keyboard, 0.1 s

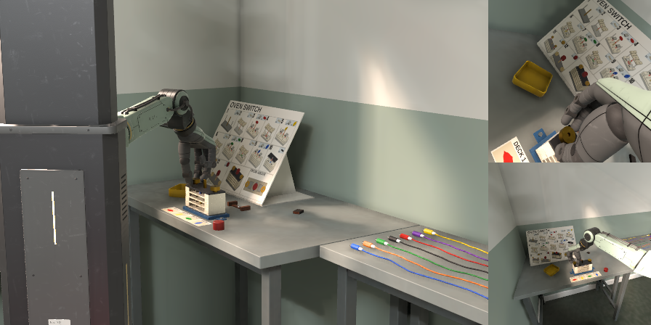R -143 453 2153, 0 100 0, 52 0 86, 31, tips 20 31 149, 31 81 150, 8 82 150, -13 49 80. Base. Camera 545, 0 19 98, 100 0 0

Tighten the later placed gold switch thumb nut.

> d1 r1 q6
